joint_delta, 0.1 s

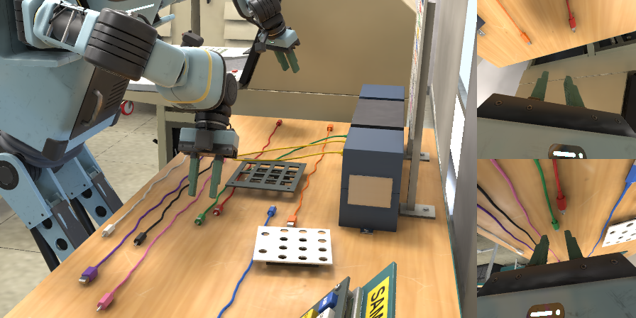R joints 116 43 -117 120 -109 96 -9, 401 -293 58, 1 -49 -87, 100 0 1, 32. L joints 141 70 -124 128 -117 89 -66, 447 414 177, 29 42 -86, -82 57 0, 32. Torso joints 424. Base. Camera 755 -1400 528, -23 92 -33, 97 25 0

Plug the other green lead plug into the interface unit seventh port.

R490499495494487492499500
